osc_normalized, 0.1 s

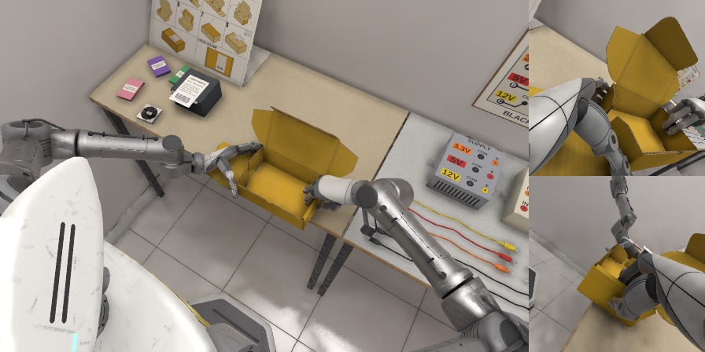R 532 -90 848, -2 24 -97, -10 97 24, 3, tips 18 43 132, 25 63 135, 6 61 134, -11 47 60. L 526 110 835, 3 -96 -29, -100 -3 0, 104, tips 6 30 123, 25 -133 119, 7 -131 123, -11 -129 121. Base. Camera 122 -209 1751, 40 28 -88, 55 -84 -2

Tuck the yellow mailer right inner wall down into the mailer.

[0.002, 0.002, -0.003, -0.002, -0.001, -0.006, 1.00, -0.006, -0.021, 0.016, 0.002, 0.012, 0.008, 0.002, 0.011, 0.007, 0.000, 0.000, 0.000, 0.000, 0.000, 0.000, 0.000, 0.000, 0.000, -1.00, 0.000, 0.006, -0.004, 0.000, 0.000, 0.000, 0.000, 0.000, 0.000, 0.000, 0.000, 0.000, 0.000, 0.000, 0.000]
